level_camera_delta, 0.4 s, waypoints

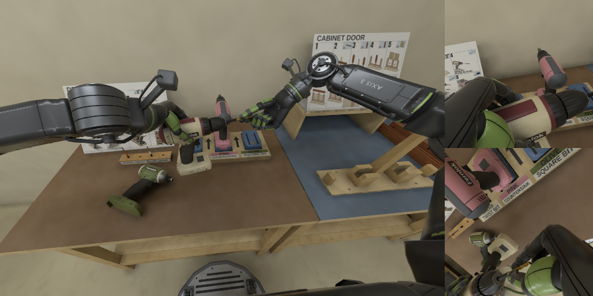R 65 262 380, -96 12 -27, 9 99 12, 0, tips 15 39 125, 16 54 126, 6 44 66, -10 42 59, -22 41 54. L -97 272 336, 47 86 21, 26 9 -96, 45, tips 15 -14 125, 21 -75 125, 3 -73 125, -13 -69 122, -28 -71 109. Base. Camera 540, 0 71 70, 100 0 0

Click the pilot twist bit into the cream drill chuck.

R498502498500500500501t501507498i501492498m500500500r500499501l500500500 L500496500499499501485t504453483i500526493m502513497r501505499l500502500 B500500500
